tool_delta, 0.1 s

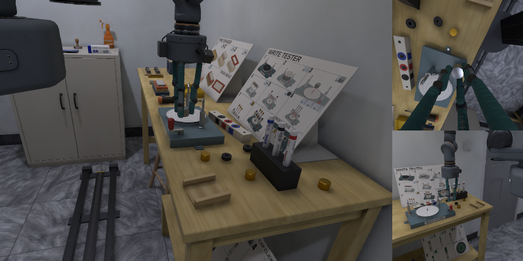R -23 232 638, -1 100 0, -21 0 -98, 33. Base. Camera 348, 2 42 91, 100 -6 0

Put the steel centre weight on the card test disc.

R496485495500500500467
